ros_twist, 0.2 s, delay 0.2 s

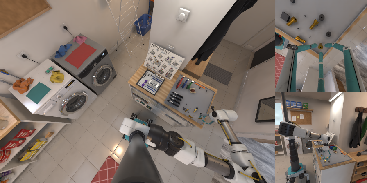R 362 -585 63, 1 0 -100, -10 -100 -1, 31, tips 0 -22 200, 19 11 199, -19 11 199. Base. Camera 33 8 1061, 34 14 -93, 37 -93 -1

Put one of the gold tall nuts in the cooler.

twist: {linear: {x: -0.004, y: 0.003, z: -0.020}, angular: {x: 0.00, y: 0.00, z: 0.00}}
gripper: {position: 0.031}
thumb: {thumb_x: 0.000, thumb_y: 0.000, thumb_z: 0.000}
index: {index_x: 0.000, index_y: 0.000, index_z: 0.000}
middle: {middle_x: 0.000, middle_y: 0.000, middle_z: 0.000}
cmd_vel: {linear: {x: 0.000, y: 0.000}, angular: {z: 0.00}}
